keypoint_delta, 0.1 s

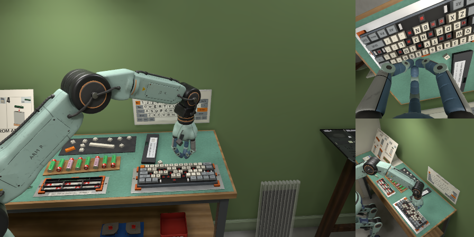R 29 633 812, -1 100 -1, -71 0 70, 4, tips 0 -10 147, 9 5 146, -8 5 147. Base. Camera 716, 0 50 86, 100 -1 0

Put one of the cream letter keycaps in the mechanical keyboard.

R500500500497500503503500497t500502500i501500500m501500500 B500500500
